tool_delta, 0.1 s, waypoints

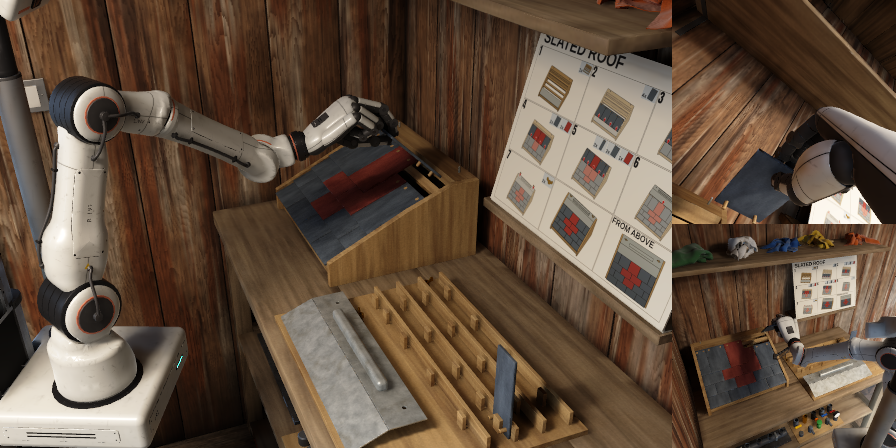R 88 571 1530, 87 44 23, 42 -90 11, 1, tips 21 55 176, 34 76 178, 10 77 178, -14 60 79, -31 59 72. Base. Camera 928, -2 46 89, 100 4 0

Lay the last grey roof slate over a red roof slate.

R574491509485506498499t503527489i497487494m499488494r500500500l501500500 B499500500
